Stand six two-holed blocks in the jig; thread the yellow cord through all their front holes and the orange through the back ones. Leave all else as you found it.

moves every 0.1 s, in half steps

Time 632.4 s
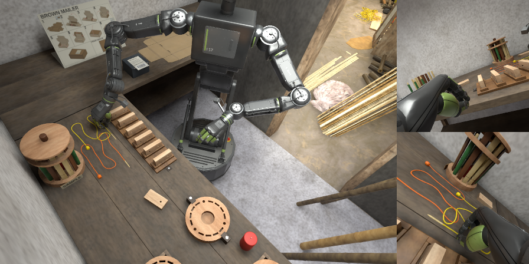C550 R411743454501600500427500431000t515538623i517554624m506544568r490541561l479540555e418670544 L527728429444578471545557569000t516458624i524450625m506450625r490459560l478460555e639687468

R474502528
R473502530
R476502529
R476502529
R478502529
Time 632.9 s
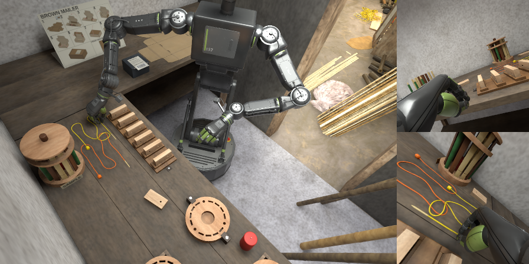C550 R403743461501600499427500431000t515539623i517554624m506544568r490541561l479540555e417666550 L527728429444578471545557569000t516458624i524450625m506450625r490459560l478460555e639687468

R479500532
R482500534
R483502532
R485500534
R485500536
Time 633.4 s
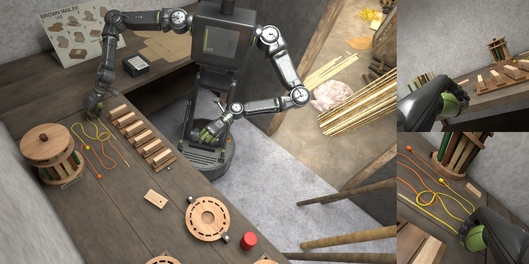C550 R398743470501600500427501431000t515539623i517554624m506544568r490541561l479540555e416662556 L527728429444578471545557569000t516458624i524450625m506450625r490459560l478460555e639687468

R486500535
R486500535
R488500536
R488500536
R490500533
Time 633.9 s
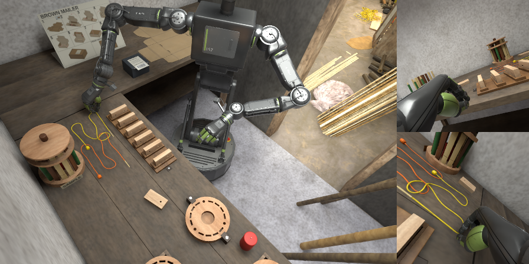C550 R393743479501600500427500431000t515538623i516554624m506544568r490541561l479540555e416656563 L527728429444578471545557569000t516458624i524450625m506450625r490459560l478460555e639687468

R493502530t500501501i500500501m500500506r500499505l500499505
R494500521
Rt500502501i500499501
Rt500503501i500497501
Rt500504500i500497500
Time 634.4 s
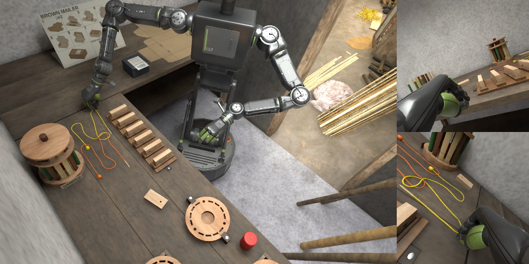C550 R392743483501600500427501431000t515540625i516553626m506544574r490540566l479539560e417654565 L527728429444578471545557569000t516458624i524450625m506450625r490459560l478460555e639687468

Rt500506500i501496499
R503496502500502500500t500491499i499511499
R503484502500504500500i499512499
R504470495500508500500
R508458489500510500500t500497500i499503501
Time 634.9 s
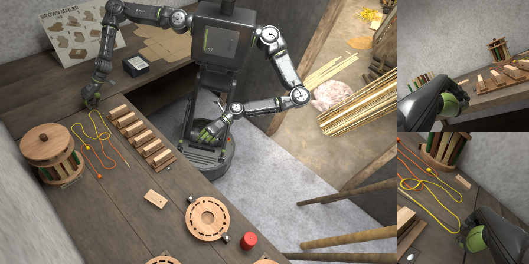C550 R392740483501600500425501434006t515532624i516563625m506544574r490540566l479539560e417653566 L527728429444578471545557569000t516458624i524450625m506450625r490459560l478460555e639687468

R514452481500512500500i500499501
R516448475500512500500 Lt500498499
R516456475500510500500
R512468481500508500500
R508482489
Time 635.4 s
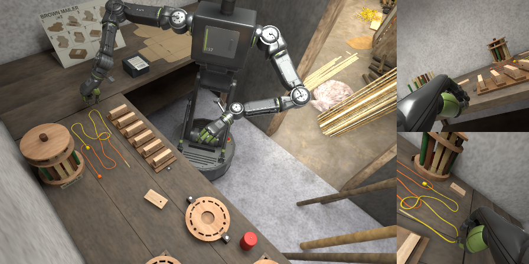C550 R395728477501600500419501442006t515532625i516562626m506544574r490540566l479539560e417653565 L527728429444578471545557569000t515459624i524450625m506450625r490459560l478460555e639687468

hold
hold
hold
R511500488
R520498473500498500500
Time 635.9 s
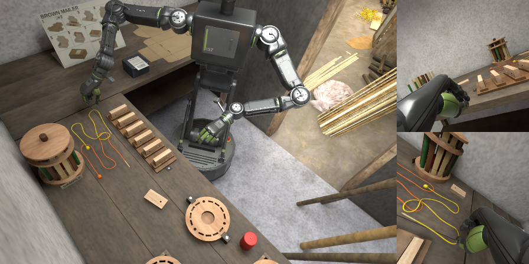C550 R397727475501600500419501442006t515532625i516562626m506544574r490540566l479539560e416654564 L527728429444578471545557569000t515459624i524450625m506450625r490459560l478460555e639687468

R531496456500496500500 L503502500t501497499
R539496442500494500500
R547498433500492500500e498530443
R549502432500492503500
R545508439499494502500
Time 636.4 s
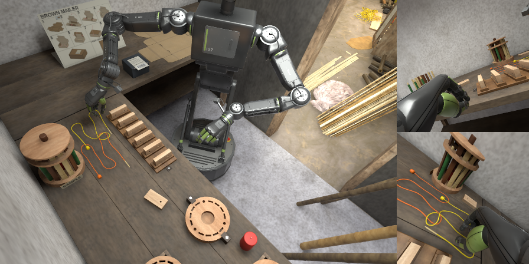C550 R408726458501600500423500437006t515532625i516562626m506544574r490540566l479539560e416662551 L527728429444578471545557569000t516459624i524450625m506450625r490459560l478460555e639687468

R540520453500496500500
R532530467
R525538476
R521536486
R514528491
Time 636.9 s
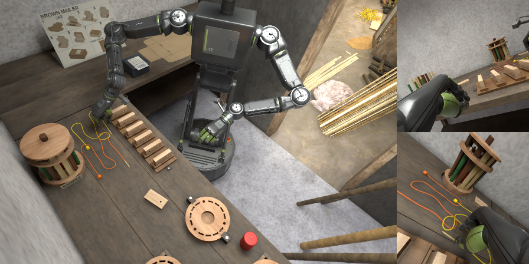C550 R415734450501600500423501436006t515532625i516562626m506544574r490540566l479539560e418669541 L527728429444578471545557569000t516459624i524450625m506450625r490459560l478460555e639687468

R508514496
R504506501
hold
hold
R503512502500498500500
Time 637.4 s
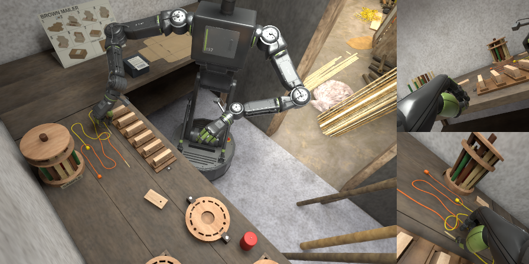C550 R415736450501600500423501436006t515532625i516562626m506544574r490540566l479539560e418670540 L527728429444578471545557569000t516459624i524450625m506450625r490459560l478460555e639687468

R505522504
R505528504
R503526502
R503524502
R503518502
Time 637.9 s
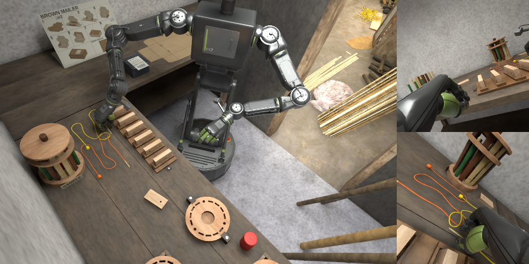C550 R416743450501600500424501435005t515532625i516562626m506544574r490540566l479539560e419672539 L527728429444578471545557569000t516459624i524450625m506450625r490459560l478460555e639687468

R502510501
hold
hold
hold
Rt500506500i500495500
hold
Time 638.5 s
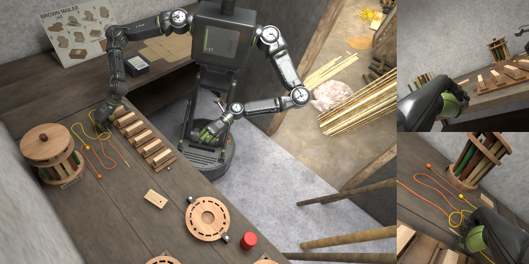C550 R416743450501600500424500435002t515534625i516560626m506544574r490540566l479539560e419673539 L527728429444578471545557569000t516459624i524450625m506450625r490459560l478460555e638687468

R503506502t500506500i500495500
Rt500505500i501493500
Rt500505500i501493500
Rt500502499
Rt500506498i501491497m500500498r500501499l500500498
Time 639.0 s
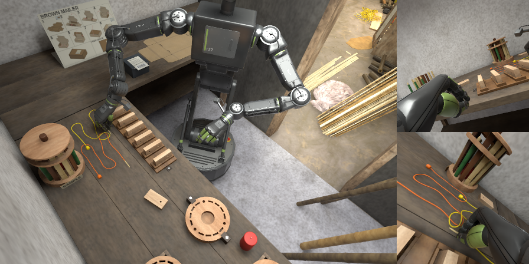C550 R416743450501600499424500435000t515541624i516554626m506544574r490540566l479539560e419673539 L527728429444578471545557569000t516459624i524450625m506450625r490459560l478460555e638687468

Rm500500497r500500497
Ri501494498m500500497l501500497
Rm500500497r500500497
Rm500500497l500501498
R498504506
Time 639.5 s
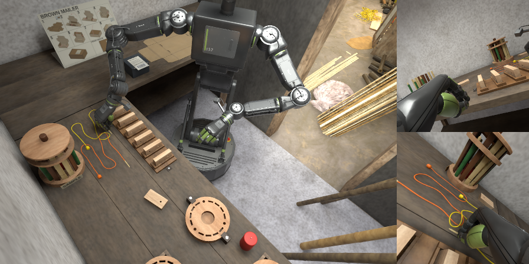C550 R416743450501600500424500435000t515543624i517551625m506544569r490540562l479540556e419673539 L527728429444578471545557569000t516459624i524450625m506450625r490459560l478460555e639687468

R490504513r499501499l500501499
R484504518
R480504520r500501499
R476504522
R476504525
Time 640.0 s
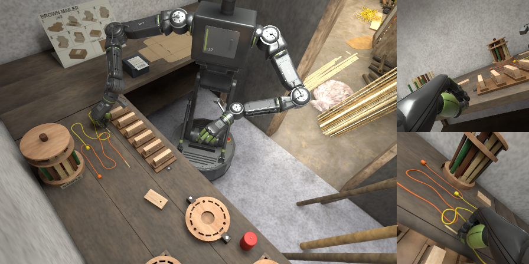C550 R411743454501600500424501435000t515542624i517551625m506544569r490541561l479540555e418671543 L527728429444578471545557569000t516459624i524450625m506450625r490459560l478460555e639687468

R478504526
R478504529m500500499
R476504532
R478504533
R479504534
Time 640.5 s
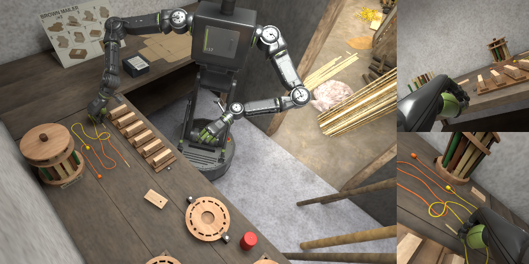C550 R404743461501600500424501435000t515542624i517552626m506544568r490541561l479540555e417667549 L527728429444578471545557569000t516459624i524450625m506450625r490459560l478460555e639687468

R484504535
R486504535
R490504533
R492504534
R492504537
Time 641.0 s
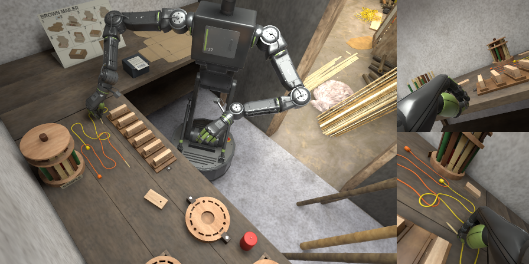C550 R401743469501600500424501435000t515542624i517552626m506544568r490541561l479540555e416663555 L527728429444578471545557569000t516459624i524450625m506450625r490459560l478460555e639687468

R494504535
R494504531
R496504522
R500504513
hold
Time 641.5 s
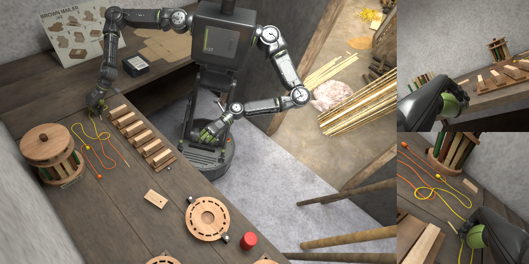C550 R399743474501600500424501435000t515542624i516552626m506544568r490541561l479540555e416660559 L527728429444578471545557569000t516459624i524450625m506450625r490459560l478460555e639687468

hold
hold
R502492504t501503499i501496499m500500501
R502480504t501498500i500501500m500500503r500500502l500499501
R499464504t500492500i499507500m500500505r500499504l500498503
R496456505t500491500i498510500m500500505r500499505l500499504
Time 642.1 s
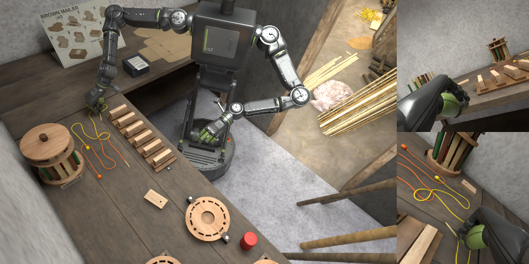C550 R399739475501600500424501435000t515539624i516554626m506544571r490541563l478539557e416658561 L527728429444578471545557569000t516459624i524450625m506450625r490459560l478460555e639687468

R495452506i499507499r500499503l501499502
R492452507l500500501
R492460507i500501500
R495474506
R499486504
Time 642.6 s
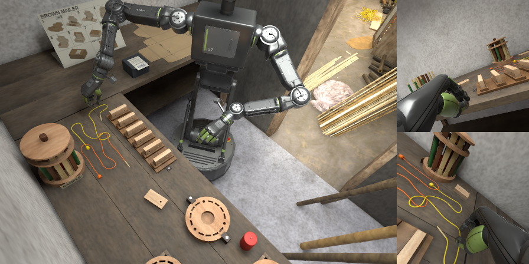C550 R397728476501600500424501435005t515532624i516561625m506544574r490540566l478539559e417653565 L527728429444578471545557569000t516459624i524450625m506450625r490459560l478460555e639687468

hold
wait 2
Rt500499501i499502501
Rt500490502i499513502
Rt500474502i499529501
Rt500464499i499536498
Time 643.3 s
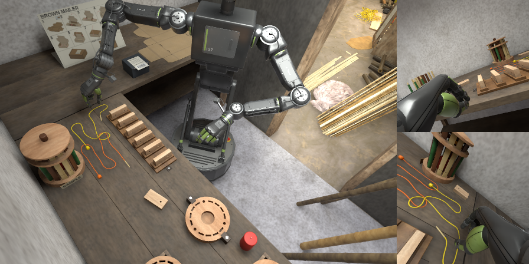C550 R397727476501600500424501435023t515521626i514575628m506544574r490540566l478539559e417653565 L527728429444578471545557569000t516459624i524450625m506450625r490459560l478460555e639687468

Rt501467497i501530496
hold
Rt500491498
hold
hold
Rt500508501i500486501
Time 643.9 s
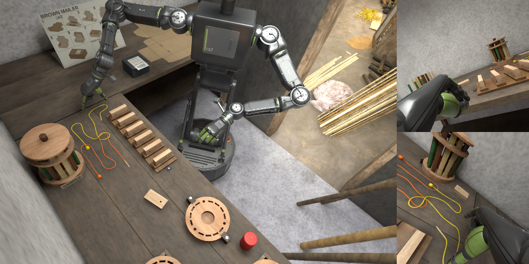C550 R397727476501600500424501435071t515488623i515605624m506544574r490540566l478539559e417653565 L527728429444578471545557569000t516459624i524450625m506450625r490459560l478460555e639687468

Rt500511501i500482498
Rt500513500i500485495
Rt500511496i501486483
Rt500512489i501489485
Rt501512484i501490490
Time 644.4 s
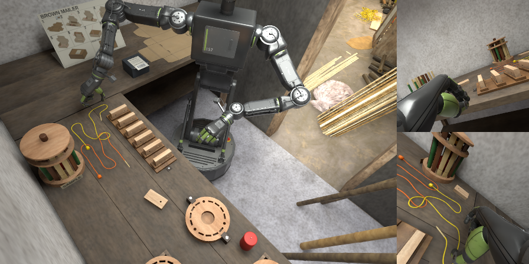C550 R397727476501600500424501435038t515507620i516578610m506544574r490540566l478539559e417653565 L527728429444578471545557569000t516459624i524450625m506450625r490459560l478460555e639687468

Rt501510487i501490498
Rt501512492i501488500
Rt501510497i501489500
Rt501512499i501495500
Ri501497500
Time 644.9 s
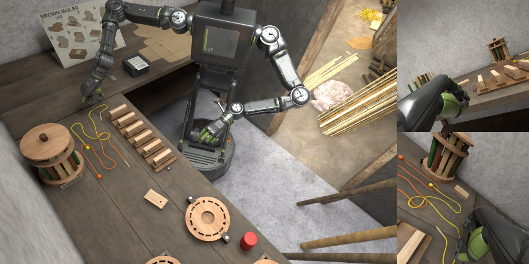C550 R397727476501600500424501435013t517525607i518563608m506544574r490540566l478539559e417653565 L527728429444578471545557569000t516459624i524450625m506450625r490459560l478460555e639687468

Ri500499500
Rt500497499i500498499
Rt500495500i499500500
Rt500503500
Rt500504500
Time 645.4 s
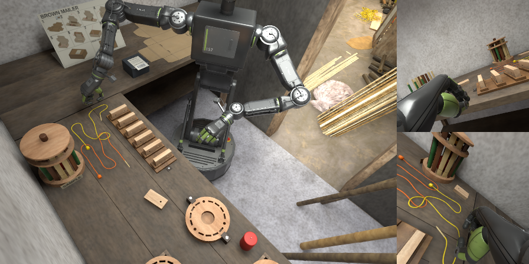C550 R397727476501600500424501435011t517527607i518562608m506544574r490540566l478539559e417653565 L527728429444578471545557569000t516459624i524450625m506450625r490459560l478460555e639687468

Rt500504500
Rt500500499i500498499
R503506500500502500500t500499500i500499500
R506520495500506500500t500501499i500498499
R512534491500512500500m500500498r500501498l501501498
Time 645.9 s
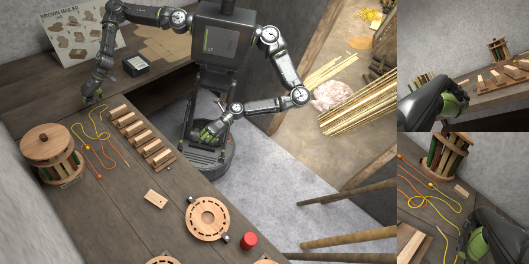C550 R397729476501600500423501437007t517530606i518561608m506544574r490540566l478539559e416654564 L527728429444578471545557569000t516459624i524450625m506450625r490459560l478460555e639687468

R516546489500516500500t500501500i500501500m500500499r499500500l501500500
R518550486500516500500t500501501m500500501r500500501
R516542489500514500500
R510530493500512500500
R507514498
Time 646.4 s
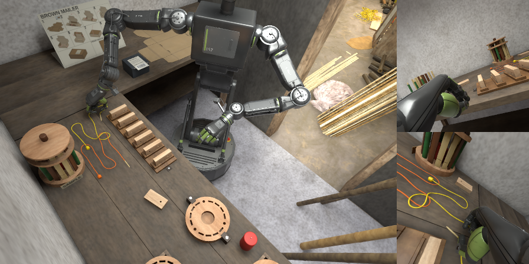C550 R400740473502600500415502448006t517532606i518562608m507544574r490540566l479539559e416662557 L527728429444578471545557569000t516459624i524450625m506450625r490459560l478460555e639687468

hold
hold
hold
R502510501
R503520500
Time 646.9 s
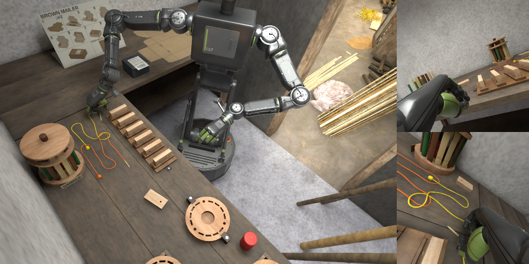C550 R401742473502600500414502448006t517532607i518562608m507544574r490540566l479539559e416662556 L527728429444578471545557569000t516459624i524450625m506450625r490459560l478460555e639687468

R504526501
R503522502500500503500
R503518502
R502514501
R502512501
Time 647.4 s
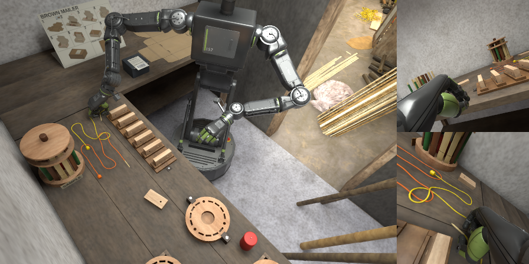C550 R401747473501600500414501448006t517532607i518562608m507544574r490540566l479539559e416665555 L527728429444578471545557569000t516459624i524450625m506450625r490459560l478460555e639687468

R502510501e499496494
R502506501
hold
hold
R503504502i500500501
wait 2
Rt500505500i500496501
hold
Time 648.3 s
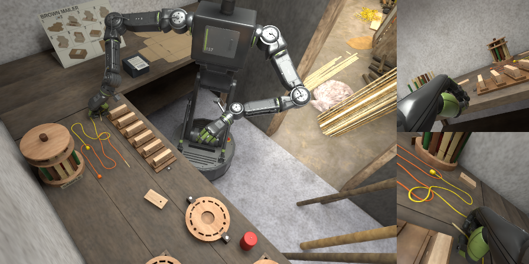C550 R401748472501600500414501448004t517533606i518561608m507544574r490540566l479539559e416664554 L527728429444578471545557569000t516459624i524450625m506450625r490459560l478460555e638687468

R503506502i500495500
Ri501495500
Ri501495500
Rt500496500i500496501
Ri500496501
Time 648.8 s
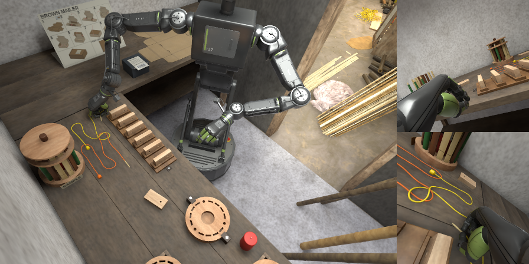C550 R401748472501600500414500448000t517537606i519554607m507544574r490540566l479539559e416664554 L527728429444578471545557569000t516459624i524450625m506450625r490459560l478460555e638687468

Rt500501499i500499500
Rt501508497i501495497m500500497r500500497l500501498
Rt502513494i502492494l500500497
R503500502i502492495m500500497r500500497l501500497
R503494502t501511494i502491495m500500497r500500497l501501497
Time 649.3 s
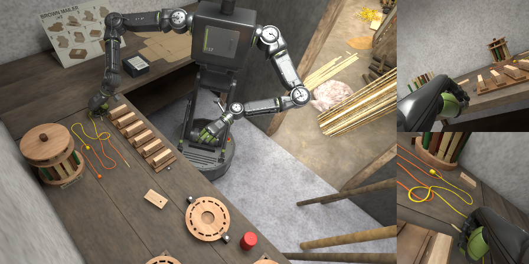C550 R401748473501600500414501448000t518537606i519552607m507544571r491540563l479539557e416664554 L527728429444578471545557569000t516459624i524450625m506450625r490459560l478460555e639687468

R503488502m500500497l501501498
R502484501t501511494m500500497r500500497l500500498
R502482501m500500497r499500497l500500498
R503480500
R503480500i502490494m500500497r500501497l500501498
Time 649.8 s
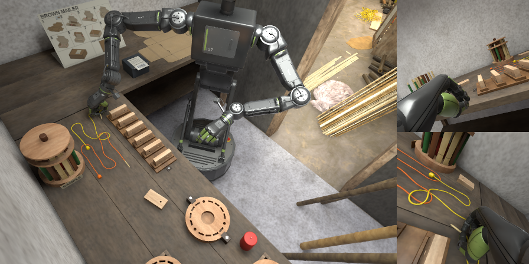C550 R401744473501600500414501448000t518538606i519552607m507544567r490540559l479540553e416663555 L527728429444578471545557569000t516459624i524450625m506450625r490459560l478460555e639687468

R502478501
R500482503m500500497
R503492502m500501498r499501499l500501499
hold
hold
